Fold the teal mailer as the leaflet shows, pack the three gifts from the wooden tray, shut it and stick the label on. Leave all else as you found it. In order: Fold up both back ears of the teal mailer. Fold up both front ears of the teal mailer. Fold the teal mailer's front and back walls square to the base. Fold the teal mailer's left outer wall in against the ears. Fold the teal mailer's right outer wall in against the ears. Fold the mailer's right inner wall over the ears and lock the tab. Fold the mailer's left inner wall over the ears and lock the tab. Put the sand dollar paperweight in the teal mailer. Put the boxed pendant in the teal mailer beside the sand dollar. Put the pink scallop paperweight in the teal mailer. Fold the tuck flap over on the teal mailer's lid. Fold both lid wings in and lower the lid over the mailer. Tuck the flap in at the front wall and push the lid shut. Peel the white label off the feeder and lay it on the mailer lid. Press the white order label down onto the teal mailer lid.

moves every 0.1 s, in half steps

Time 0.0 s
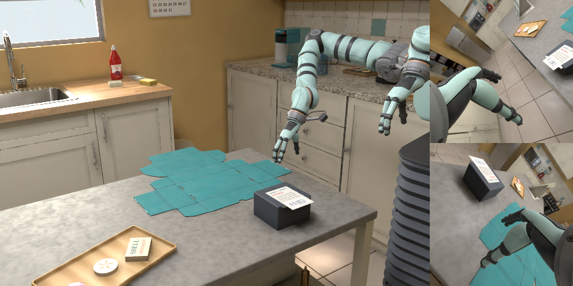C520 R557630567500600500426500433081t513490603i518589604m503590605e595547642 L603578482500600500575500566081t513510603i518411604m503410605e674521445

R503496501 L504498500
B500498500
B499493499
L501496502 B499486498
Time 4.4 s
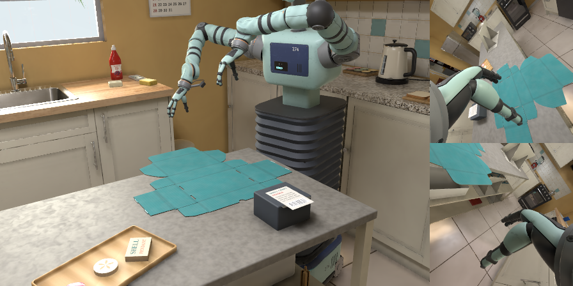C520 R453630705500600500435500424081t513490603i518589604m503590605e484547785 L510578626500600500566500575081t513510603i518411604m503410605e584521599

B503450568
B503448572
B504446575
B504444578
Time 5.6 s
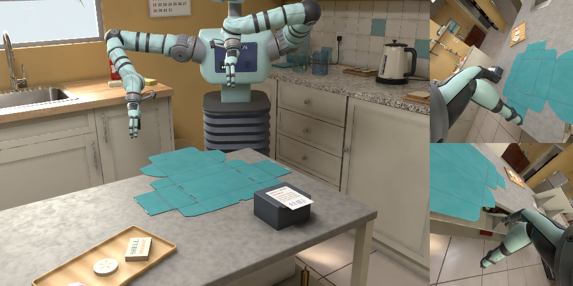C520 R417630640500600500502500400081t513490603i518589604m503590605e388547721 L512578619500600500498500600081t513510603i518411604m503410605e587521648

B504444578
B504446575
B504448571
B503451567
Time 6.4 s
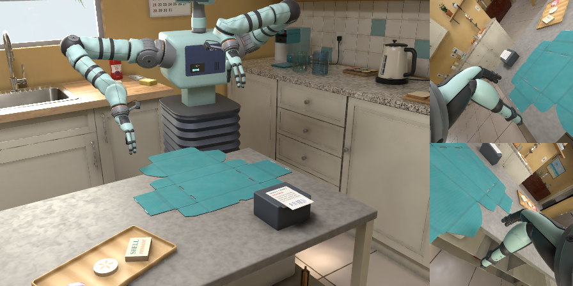C520 R420630598500600500542500409081t513490603i518589604m503590605e361547659 L516578616500600500459500591081t513510603i518411604m503410605e573521672

B501469542
B501474536
B501478530
B500483523
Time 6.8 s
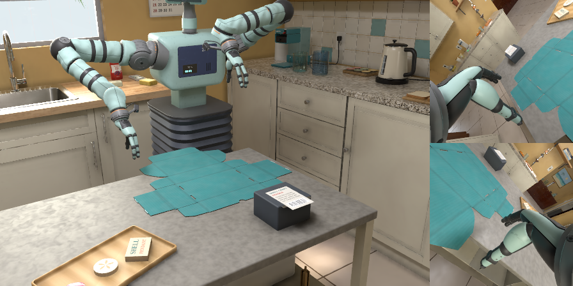C520 R424631587500600500551500414081t513490603i518589604m503590605e358547640 L516578615500600500450500587081t513510603i518411604m503410605e567521678

B500488517
B500493510
hold
hold
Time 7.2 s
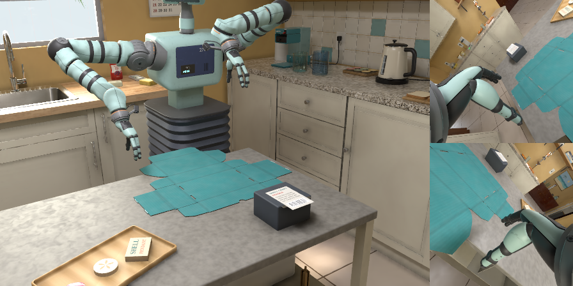C520 R425630585500600500553500415081t513490603i518589604m503590605e358547635 L517578615500600500448500585081t513510603i518411604m503410605e565521680

hold
hold
hold
hold
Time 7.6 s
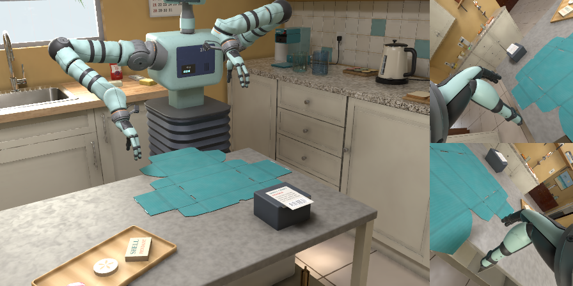C520 R425631585500600500553500415081t513490603i518589604m503590605e358547635 L517578615500600500448500585081t513510603i518411604m503410605e565521679

Li499500500m500507500
Li497500500m500525495
Li496500500m501545478
Li496500500m502543461
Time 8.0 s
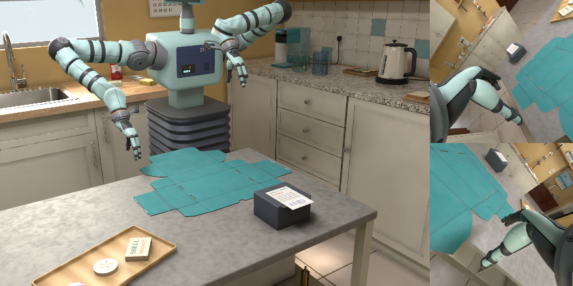C520 R425630585500600500553500415081t513490603i518589604m503590605e358547635 L517578616500600500448500585069t513510603i515411604m505447593e565521679

Li498500500m500526465
Lm500508482
Lm501502492
hold
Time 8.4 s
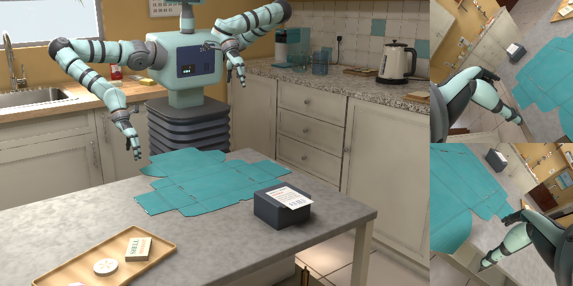C520 R425631585500600500553500415081t513490603i518589604m503590605e358547635 L517578615500600500448500585061t513511603i513411604m505463564e565521679

hold
Ri499500500m500493500
Ri497500500m500474495
Ri496500500m501455478
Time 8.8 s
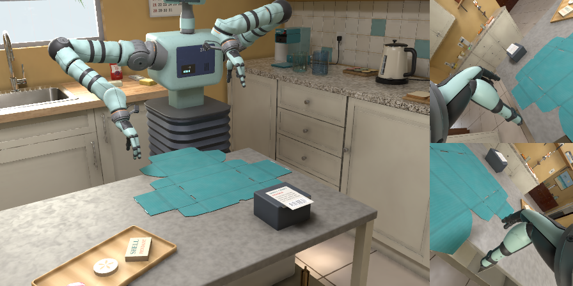C520 R425630585500600500553500415078t513490603i516589604m504572603e358547635 L517578615500600500448500585061t513511603i513411604m505464563e565521679

Ri496500500m502457461
Rm501474464
Rm500492482
Rm500498494
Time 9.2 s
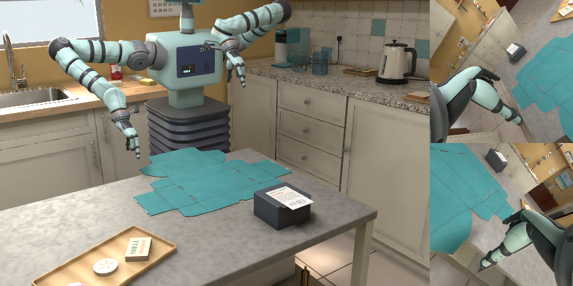C520 R425630585500600500553500415060t513490603i513588604m505537566e358547635 L517578615500600500448500585061t513511603i513411604m505464563e565521679

Rm500500497
hold
L500498504501500502500
L497502508504500507500
L493508513506498512500e505504502
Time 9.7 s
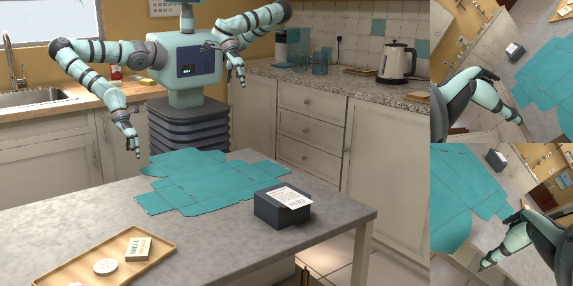C520 R425630585500600500553500415060t513489603i513588604m505537563e358547635 L516578616498600502448497585061t513511603i513411604m505464563e566521679

L488512517510496520500e506502504
L481512521514496527500e511508504
L475512526517494534500e515516503
L471512531520492539500e518520504
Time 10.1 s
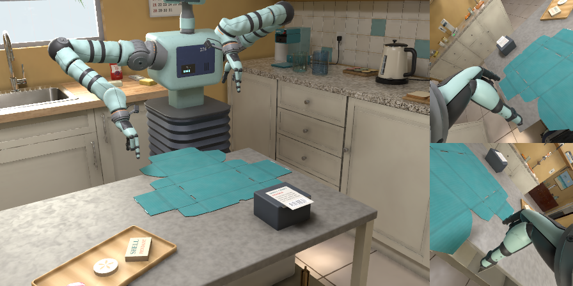C520 R425630585500600500553500415060t513489603i513588604m505537563e358547635 L512582620478597511447479582061t513511603i513411604m505464563e568523680

L464508532522490547500e522520509
L458500532524486555500e523520511
L454490532526482561500e526524511
L453476531530478568500e530528516
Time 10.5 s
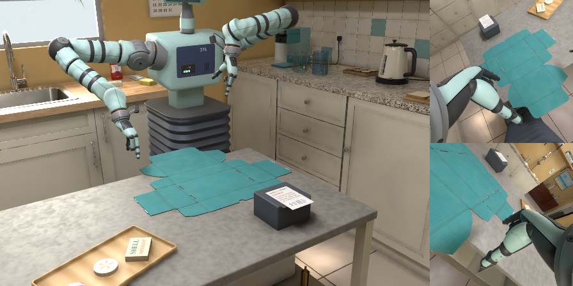C520 R425630585500600500553500415060t513489603i513588604m505537563e358547635 L501582627441578523454445570061t513511603i513411604m505464563e573527683

L452462524531474574500e531530518
L457446513533466578500e531530520
L467430501535460583500e531534522
L482416487539456586500e532536524
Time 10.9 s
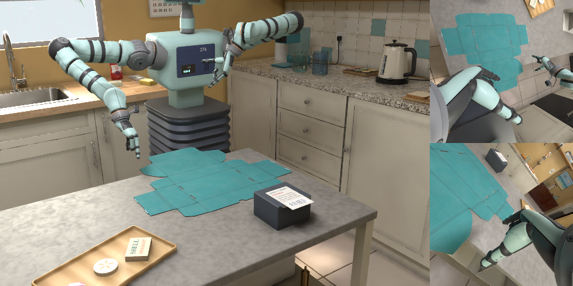C520 R425631585500600500553500415060t513489603i513588604m505537563e358547635 L490569630405527516483412543061t513511603i513411604m505464563e580533687

L503408471542450587500e533536526
L528408454545444589500e533538530
L556414442550438589500e532540533
L583426433553436587500e531538534
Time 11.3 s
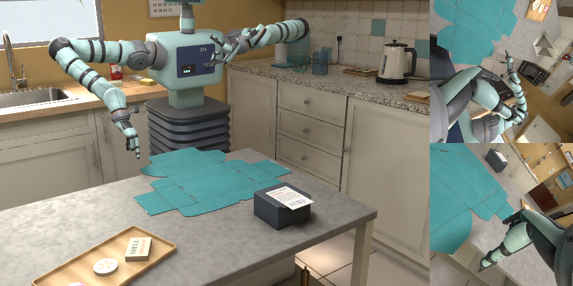C520 R425630585500600500553500415060t513489603i513588604m505537563e358547635 L496548618411465473533407514061t513511603i513411604m505464563e586540694

L609446427558434587500e530540537
L629472428563434585500e525536537
L644502438567434583500e524534539
L648530452569436579500e523534540
